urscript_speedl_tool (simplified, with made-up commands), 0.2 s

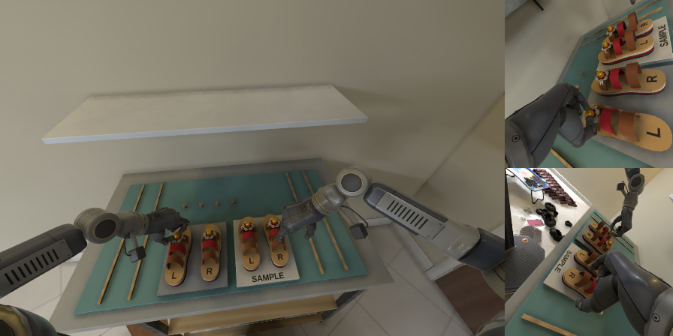R 120 530 278, 0 100 0, -99 0 -12, 43, tips 15 7 125, 15 87 125, 7 43 74, -10 40 66, -22 39 59. L -238 583 310, 5 100 4, -70 6 -71, 3, tips 17 -33 106, 18 -59 108, 6 -44 70, -10 -40 62, -21 -39 56. Base. Camera 669, 0 68 73, 100 0 0

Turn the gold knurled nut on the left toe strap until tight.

right: speedl(in_tool([0.000, 0.000, 0.000, 0.00, 0.00, 0.00]), a=5)
right: rq_move(142)
right: set_thumb([0.000, 0.000, 0.000])
right: set_index([0.000, 0.000, 0.000])
right: set_middle([0.000, 0.000, 0.000])
right: set_ring([0.000, 0.000, 0.000])
right: set_little([0.000, 0.000, 0.000])
left: speedl(in_tool([0.000, -0.002, 0.008, -0.01, 0.04, 0.57]), a=5)
left: rq_move(255)
left: set_thumb([0.002, -0.008, -0.003])
left: set_index([0.000, 0.006, -0.002])
left: set_middle([0.000, 0.000, -0.005])
left: set_ring([0.000, 0.001, -0.005])
left: set_little([0.000, -0.003, -0.005])
set_base([0.000, 0.000, 0.00])
